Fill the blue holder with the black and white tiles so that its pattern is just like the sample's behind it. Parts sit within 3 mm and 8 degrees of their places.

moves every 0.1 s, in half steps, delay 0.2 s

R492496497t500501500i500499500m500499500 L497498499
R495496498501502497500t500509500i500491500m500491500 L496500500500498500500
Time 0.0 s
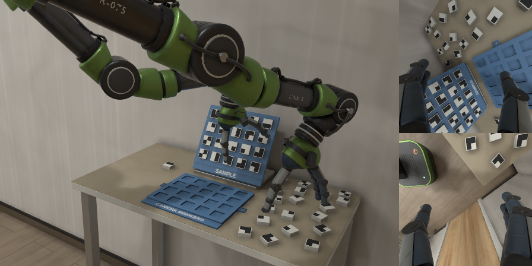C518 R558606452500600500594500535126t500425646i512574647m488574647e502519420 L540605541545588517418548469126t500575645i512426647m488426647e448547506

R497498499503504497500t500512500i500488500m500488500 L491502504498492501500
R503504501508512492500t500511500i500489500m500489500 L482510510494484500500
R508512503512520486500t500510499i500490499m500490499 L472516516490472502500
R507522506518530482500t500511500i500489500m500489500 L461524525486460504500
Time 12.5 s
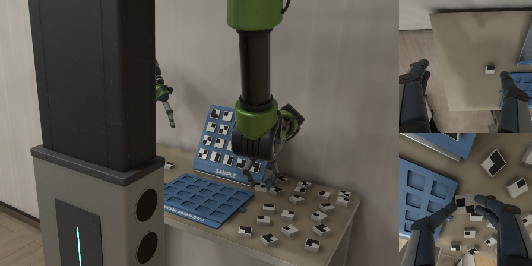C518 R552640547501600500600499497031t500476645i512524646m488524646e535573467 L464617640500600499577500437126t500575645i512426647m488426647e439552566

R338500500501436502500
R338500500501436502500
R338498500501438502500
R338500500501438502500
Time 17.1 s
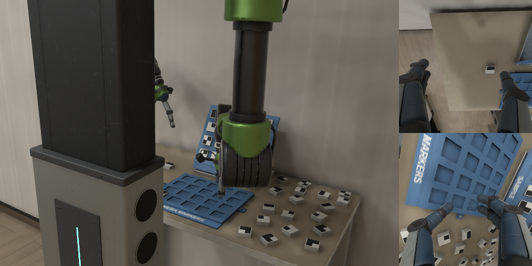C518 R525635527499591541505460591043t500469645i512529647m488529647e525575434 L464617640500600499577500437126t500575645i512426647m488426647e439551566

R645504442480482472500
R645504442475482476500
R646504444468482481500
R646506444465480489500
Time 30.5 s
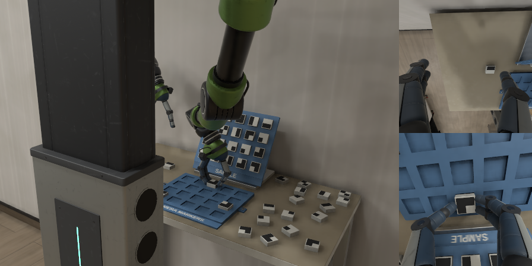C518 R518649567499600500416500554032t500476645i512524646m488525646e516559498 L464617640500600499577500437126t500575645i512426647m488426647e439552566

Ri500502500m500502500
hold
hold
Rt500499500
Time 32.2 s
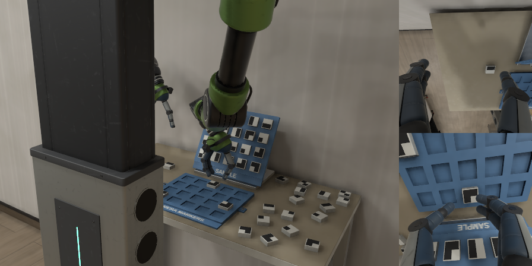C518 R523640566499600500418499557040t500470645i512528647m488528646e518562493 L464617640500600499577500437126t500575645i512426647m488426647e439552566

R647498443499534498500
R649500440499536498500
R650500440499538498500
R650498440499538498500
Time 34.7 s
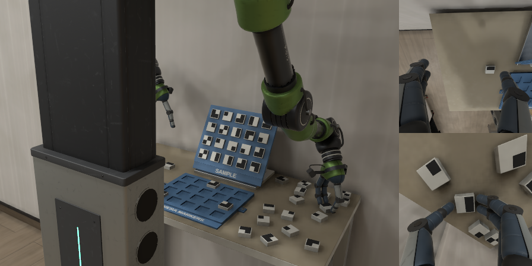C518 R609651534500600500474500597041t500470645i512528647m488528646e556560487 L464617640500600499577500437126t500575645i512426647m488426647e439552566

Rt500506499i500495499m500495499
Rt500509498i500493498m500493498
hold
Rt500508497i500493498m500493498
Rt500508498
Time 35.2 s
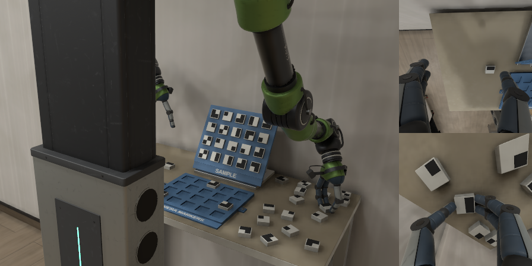C518 R609652534501600500474500597032t500475645i512524646m488524646e556560487 L464617640500600499577500437126t500575645i512426647m488426647e439552566

hold
hold
R498496496
R498488496
R498478496
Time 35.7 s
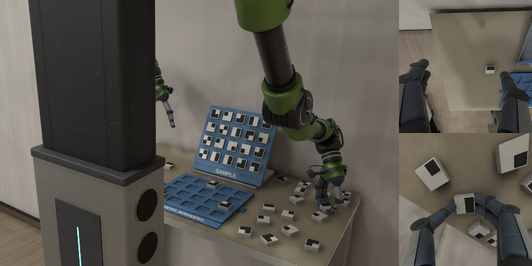C518 R609652534501600500474500597031t500475645i512524646m488524646e556560487 L464617640500600499577500437126t500575645i512426647m488426647e439552566

R499466498
R497456499500498500500
R484450502500486500500
R464450508500468500500
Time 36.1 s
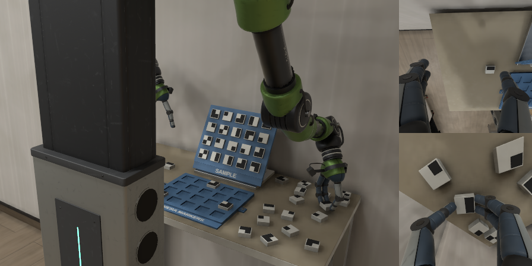C518 R609649534501600500474500597031t500475645i512524646m488524646e555561486 L464617640500600499577500437126t500575645i512426647m488426647e439552566

R437464515500442500500
R412478522500418500500
R395492524500402500500
R388496527500394500500
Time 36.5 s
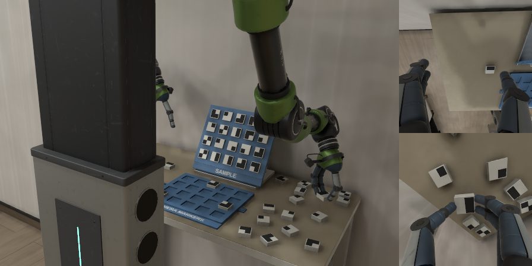C518 R604641535501600501460500592031t500475645i512524646m488524646e549565481 L464617640500600499577500437126t500575645i512426647m488426647e439552566

R386498528500390500500
R387498530500390500500
R389500529500390500500
R390500528502390499500
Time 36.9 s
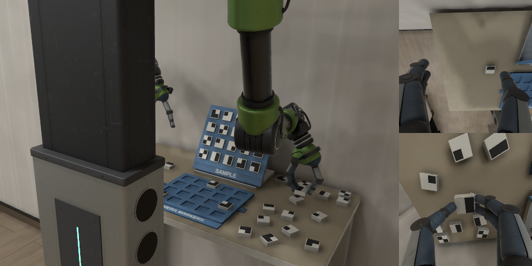C518 R586640540500600500416500554031t500475645i512524646m488524646e536572471 L464617640500600499577500437126t500575645i512426647m488426647e439552566

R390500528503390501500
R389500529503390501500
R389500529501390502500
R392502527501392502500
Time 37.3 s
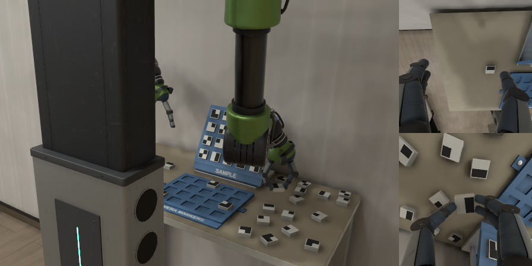C518 R567640545501600500400501492031t500475645i512524646m488524646e529575460 L464617640500600499577500437126t500575645i512426647m488426647e439551566

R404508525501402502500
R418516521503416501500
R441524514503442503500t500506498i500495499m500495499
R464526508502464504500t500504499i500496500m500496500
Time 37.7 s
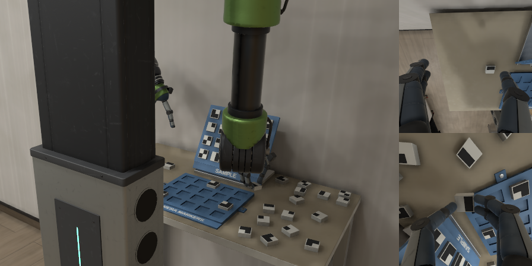C518 R549640550501600499424500435025t500479644i512521646m488521645e526576453 L464617640500600499577500437126t500575645i512426647m488426647e439551566

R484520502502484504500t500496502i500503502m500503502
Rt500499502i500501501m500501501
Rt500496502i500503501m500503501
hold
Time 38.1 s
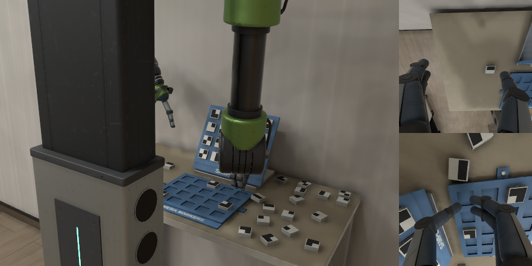C518 R541644553500600500445500416015t500484643i512516645m488516645e525576452 L464617640500600499577500437126t500575645i512426647m488426647e439551566

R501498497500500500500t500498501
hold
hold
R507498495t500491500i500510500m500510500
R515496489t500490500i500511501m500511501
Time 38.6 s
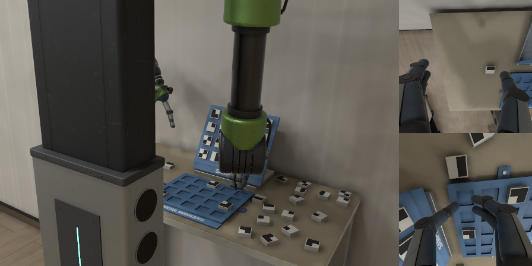C518 R541645553500600500446500416022t500480645i512519646m488519646e525576452 L464617640500600499577500437126t500575645i512426647m488426647e439551566

R535496481t500491500
R551496472
R562498468i500502500
R562498468499498498500
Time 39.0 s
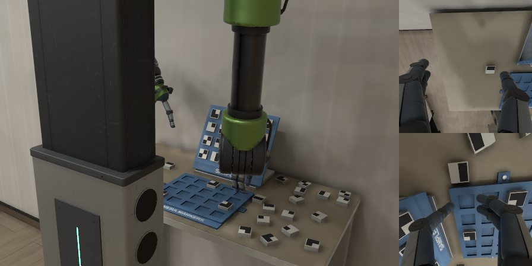C518 R544644551500600500446500416041t500470646i512529647m488529647e525576451 L464617640500600499577500437126t500575645i512426647m488426647e439551566

R552500474
R535502481
R520500490
R508500494
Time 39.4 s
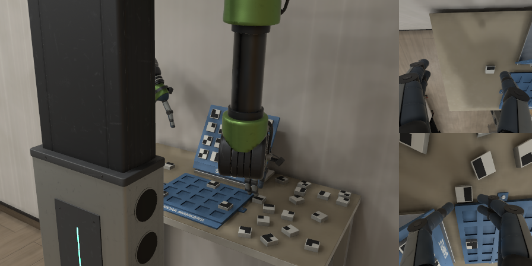C518 R554644546500600500447500416043t500469646i512530647m488530647e526576448 L464617640500600499577500437126t500575645i512426647m488426647e439551566

hold
hold
hold
R501514497
R501530497503502501500
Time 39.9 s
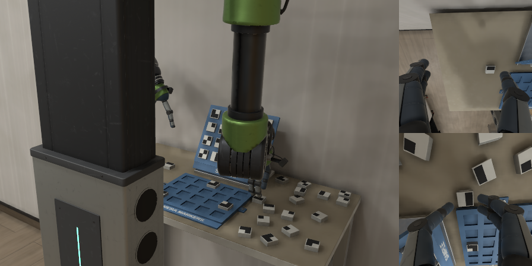C518 R555645546500600500447500415043t500469646i512530647m488530647e526576448 L464617640500600499577500437126t500575645i512426647m488426647e439551566

R501540497
R499536498
R499522498500500500500
R499510498
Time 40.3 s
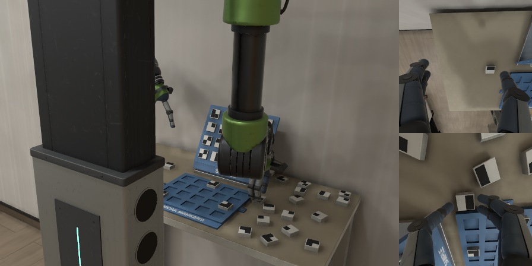C518 R555649546500600500446500416043t500469646i512530647m488530647e526576448 L464617640500600499577500437126t500575645i512426647m488426647e439551566

hold
Rt500504500i500495500m500495500
Rt500510500i500494500m500494500
Rt500505500
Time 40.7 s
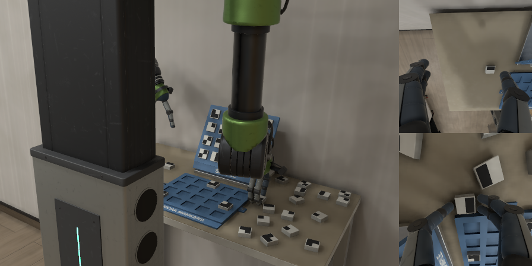C518 R555651546500600500446500416043t500469646i512530647m488530647e526576449 L464617640500600499577500437126t500575645i512426647m488426647e439551566

Rt500505500i500494500m500494500
Rt500502499i500498499m500498499
Rt500506498i500496498m500496498
Rt500510497i500494498m500494498
Rm500493498
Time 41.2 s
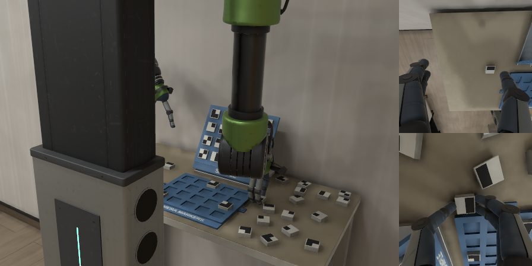C518 R555651546500600500446500416033t500475646i512525647m488525647e526576449 L464617640500600499577500437126t500575645i512426647m488426647e439551566

R501498497
R501490497i500493498
R501478497
R499464498
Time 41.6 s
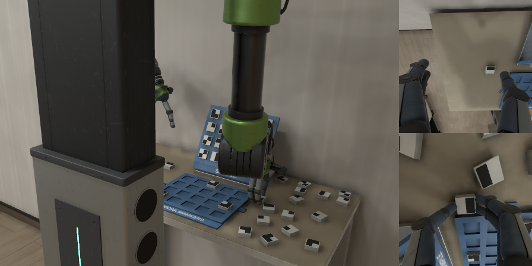C518 R555651546500600500446500416031t500476645i512525646m488525646e526576449 L464617640500600499577500437126t500575645i512426647m488426647e439551566

R496458500
R479456507
R459462517
R435476527
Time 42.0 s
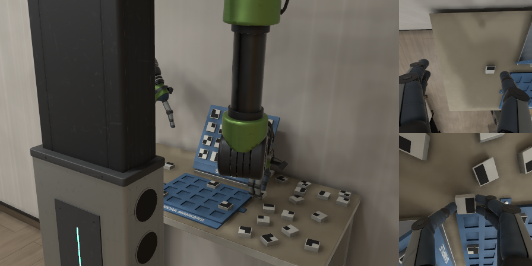C518 R555646546500600500446500416031t500476645i512525646m488525646e526576448 L464617640500600499577500437126t500575645i512426647m488426647e439551566

R423492534
R434510528
R456518518
R480516508
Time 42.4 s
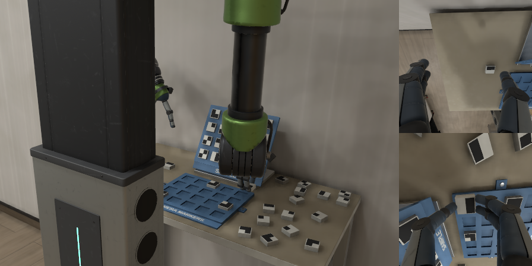C518 R545642551500600500446500416031t500476645i512525646m488525646e525576449 L464617640500600499577500437126t500575645i512426647m488426647e439551566

hold
hold
hold
hold
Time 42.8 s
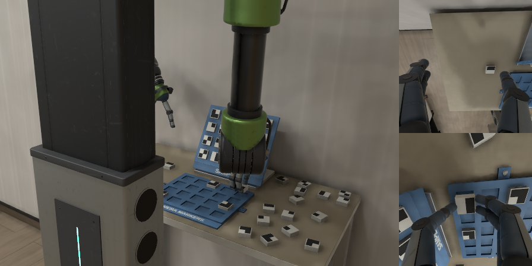C518 R541645553500600500446500416031t500476645i512525646m488525646e525576452 L464617640500600499577500437126t500575645i512426647m488426647e439551566

R501506497
R501514497
R501520497
R502518499
R501516497
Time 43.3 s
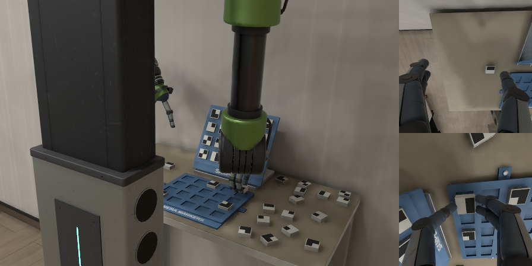C518 R541646552500600500446500416031t500476645i512525646m488525646e525576452 L464617640500600499577500437126t500575645i512426647m488426647e439551566

R501510497t500506498i500495499m500494499
R501506497t500502500i500498500m500498500
Rt500499500i500501500m500501500
Rt500498500i500502500m500502500
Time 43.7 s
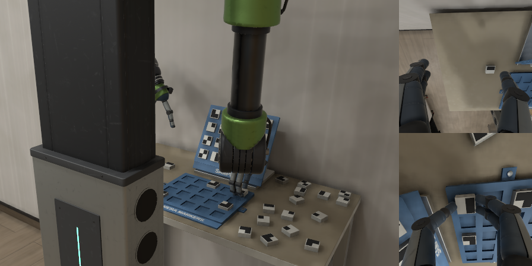C518 R541649553500600500446500416031t500476645i512525646m488525647e525576453 L464617640500600499577500437126t500575645i512426647m488426647e439551566

Rt500498500i500503500m500503500
hold
Rt500499500
hold
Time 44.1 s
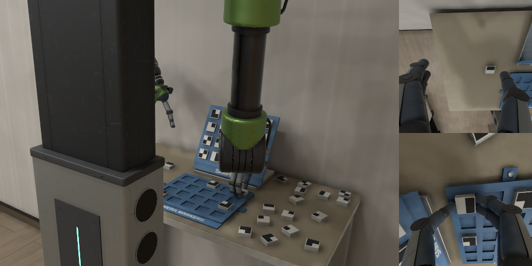C518 R541649553500600500446500416036t500474645i512527647m488526647e525576453 L464617640500600499577500437126t500575645i512426647m488426647e439551566

hold
Rm500501500
hold
Rm500502500
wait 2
R501492497
R501480497
R499464498t500499500m500499500
R503454497i500499500
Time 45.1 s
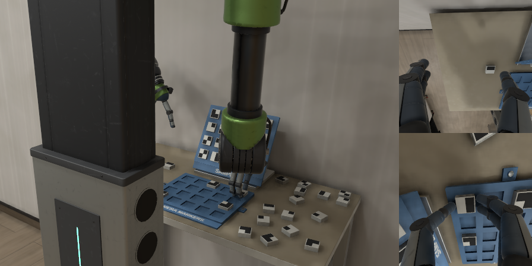C518 R541649553500600500446500416039t500473645i512528647m488529647e525576453 L464617640500600499577500437126t500575645i512426647m488426647e439551566

R519458494500506500500
R544466490500514500500t500497500i500502500m500501500
R575480488500524500500
R600488485500532500500
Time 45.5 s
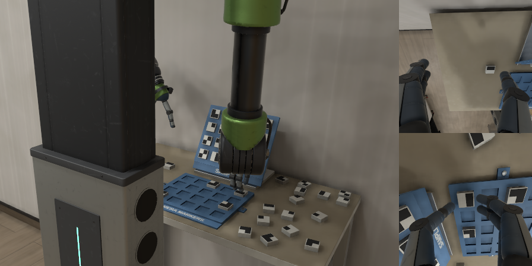C518 R541644553500600500446500416039t500472646i512528647m488529647e525576452 L464617640500600499577500437126t500575645i512426647m488426647e439551566

R619494483500538500500
R626498480499540498500
R630500479499540498500
R627504477499540498500
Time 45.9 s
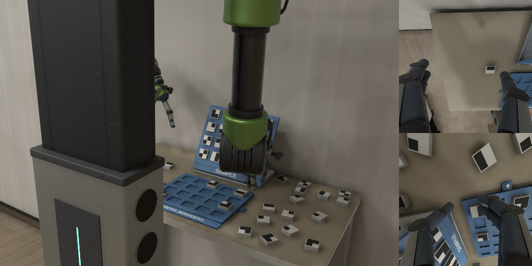C518 R556640551499600500433500426043t500469646i512530647m488529647e527576453 L464617640500600499577500437126t500575645i512426647m488426647e439551566

R613510481499536498500
R595516484499528498500
R567520489499518498500
R540520492500512500500
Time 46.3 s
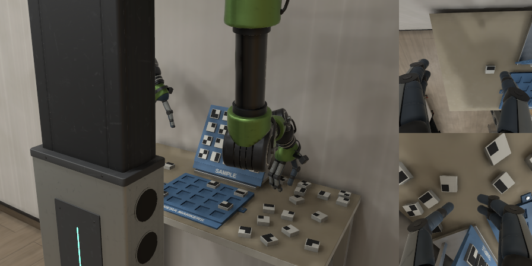C518 R577641547499600500417500444043t500469646i512530647m488530647e530575458 L464617640500600499577500437126t500575645i512426647m488426647e439551566

hold
hold
hold
hold
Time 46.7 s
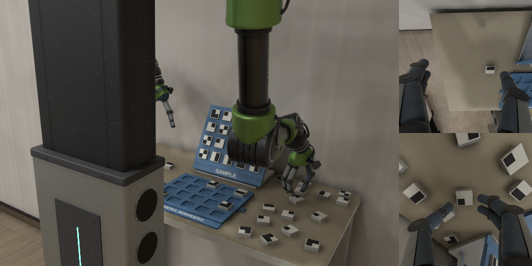C518 R586644546499600500413499451043t500469646i512530647m488530647e533574461 L464617640500600499577500437126t500575645i512426647m488426647e439552566

R501516497499500498500
R504532498
R503542497
R501536497t500504500i500496500m500496500
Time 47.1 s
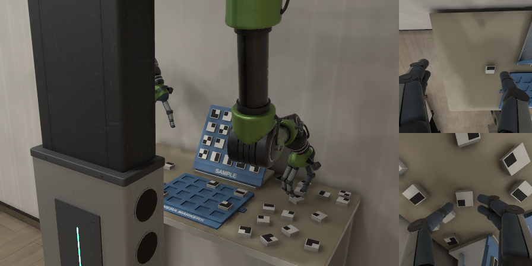C518 R587646546500600500412500452043t500469646i512530647m488530647e533574461 L464617640500600499577500437126t500575645i512426647m488426647e439552566

R501522497t500507500i500493500m500493500
Rt500504499i500497499m500497499
Rt500503500i500497500m500497500
R499500498t500501500i500499500m500499500
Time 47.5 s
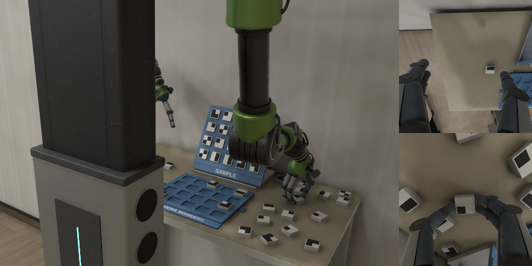C518 R587651546500600499412500452035t500474646i512526647m488525647e534574463 L464617640500600499577500437126t500575645i512426647m488426647e439552566

Rt500504499i500497499m500496499
Rt500508498i500494499m500494499
Rt500509497i500493498m500493498
Ri500494499
Rt500508498i500494499
hold
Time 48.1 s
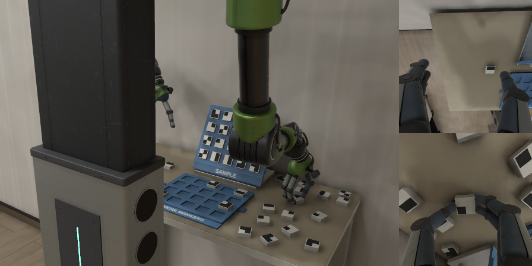C518 R587652546500600499412500452032t500476645i512524646m488524646e534574463 L464617640500600499577500437126t500575645i512426647m488426647e439552566

hold
R501498497
R501490497
R501478497
R499464498
R497456499
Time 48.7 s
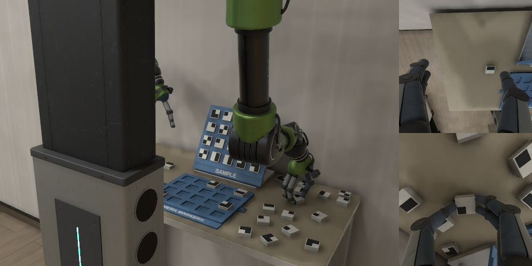C518 R587651546500600499412500452032t500476645i512525646m488524646e534574463 L464617640500600499577500437126t500575645i512426647m488426647e439552566

R478452500502498499500
R452454505500492500500
R411466511500486500500
R378478520500478500500
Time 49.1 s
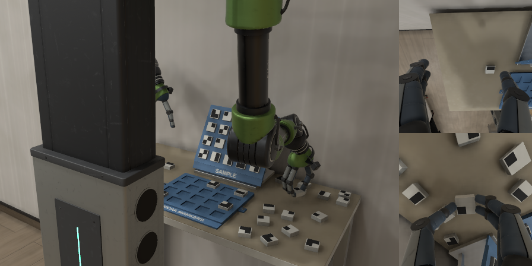C518 R585644547501600500413501451032t500476645i512525646m488524646e533574461 L464617640500600499577500437126t500575645i512426647m488426647e439552566

R355492526500474500500
R344496532500470500500
R340498538501468502500
R341498544501468502500
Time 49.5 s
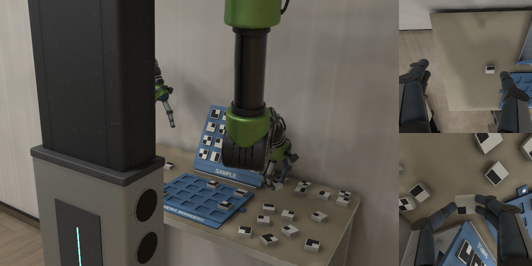C518 R565640550501600500419501441031t500476645i512525646m488524646e528575457 L464617640500600499577500437126t500575645i512426647m488426647e439552566

R342500553501468502500
R345500560501470502500
R348500567499472503500
R353502570499474503500
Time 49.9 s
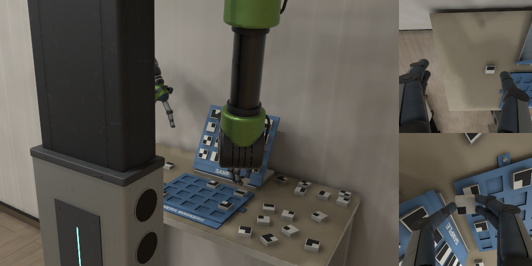C518 R542640557502600500430501429031t500476645i512525646m488524646e525575458 L464617640500600499577500437126t500575645i512426647m488426647e439551566

R370508567501478502500
R391514556501484502500
R426520540501490502500
R455520523501494502500
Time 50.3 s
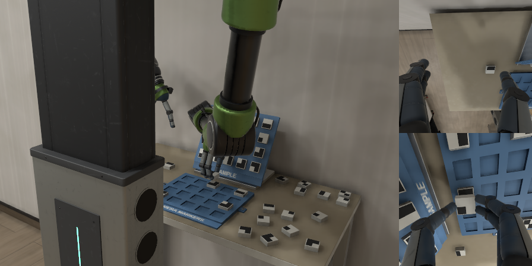C518 R515642570502600500443501418031t500476645i512525646m488524646e521572470 L464617640500600499577500437126t500575645i512426647m488426647e439551566

R480516508
hold
hold
hold
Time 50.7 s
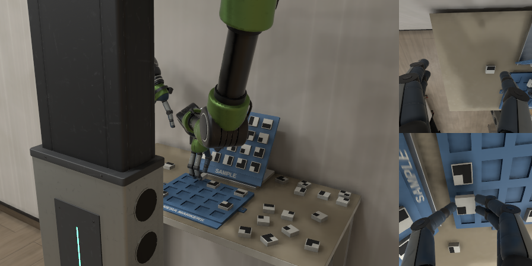C518 R507645574501600500446500416031t500476645i512525646m488524646e517570477 L464617640500600499577500437126t500575645i512426647m488426647e439552566

hold
R501506497501498502500
R502514499
R504520498501498502500
R504518498i500493498
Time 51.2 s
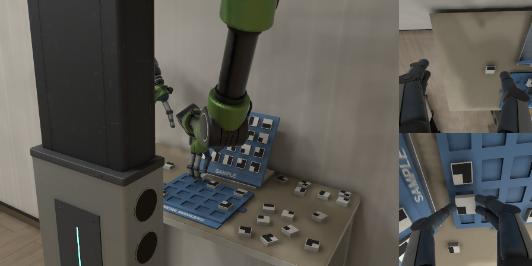C518 R507646574500600500446500416031t500476645i512525646m488524646e517570477 L464617640500600499577500437126t500575645i512426647m488426647e439552566

R501514497
R501510497t500505499i500495499m500495499
Rt500502500i500498500m500498500
Rt500499500i500501500m500501500
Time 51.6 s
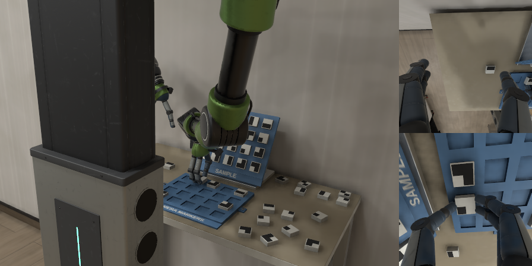C518 R507649575500600500447500415031t500476645i512524646m488524646e517570478 L464617640500600499577500437126t500575645i512426647m488426647e439552566

R501500497t500498500i500502500m500502500
Rt500498500i500502500
hold
Rm500501500
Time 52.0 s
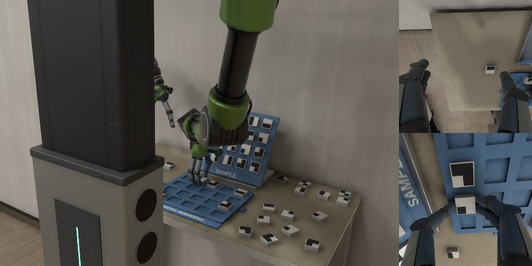C518 R507649574500600500447500415034t500474645i512526646m488526647e517569478 L464617640500600499577500437126t500575645i512426647m488426647e439552566

Ri500502500m500501500
hold
hold
Ri500502500m500501500
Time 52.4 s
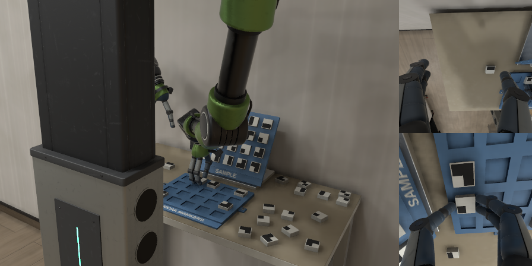C518 R507649575500600500447500415036t500473645i512527646m488526646e517569478 L464617640500600499577500437126t500575645i512426647m488426647e439552566

R499494498
R498486496
R499472498
R501458497t500499500i500499500
R514454496
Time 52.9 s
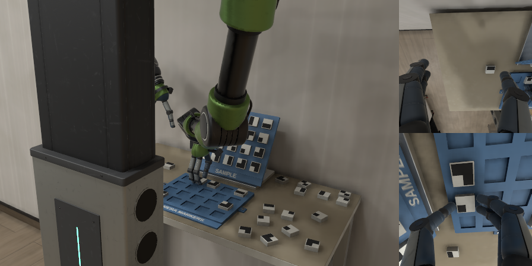C518 R507648574500600500447500415038t500473645i512528646m488527646e517570478 L464617640500600499577500437126t500575645i512426647m488426647e439552566

R536458492500504500500
R568470481500508500500t500497500i500502500m500503500
R600480465500512500500
R623490447500514500500m500502500
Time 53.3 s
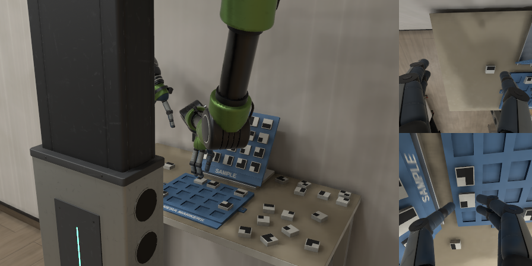C518 R510641574500600500446500416038t500472645i512528646m488527646e518570476 L464617640500600499577500437126t500575645i512426647m488426647e439552566

R631496430500516500500
R633498419500518500500
R633498412499520498500
R636498420499522498500
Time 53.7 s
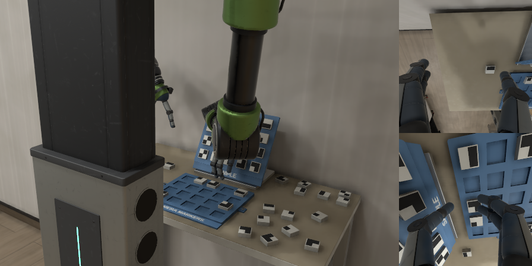C518 R530640566499600500439500421043t500470645i512530646m488530646e523573467 L464617640500600499577500437126t500575645i512426647m488426647e439552566

R639500433499524498500
R641500465499522498500
R643500505499518498500
R633500553
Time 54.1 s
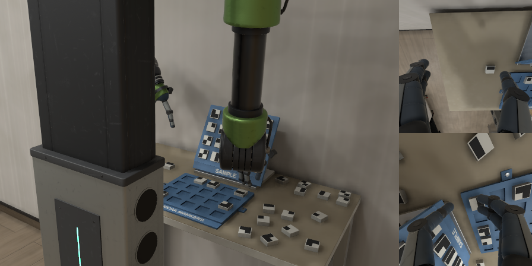C518 R553640553499600500430500429043t500469645i512530646m488530646e526575455 L464617640500600499577500437126t500575645i512426647m488426647e439551566

R620502591
R598508611503500501500
R581514618506498504500
R556516603516496513500
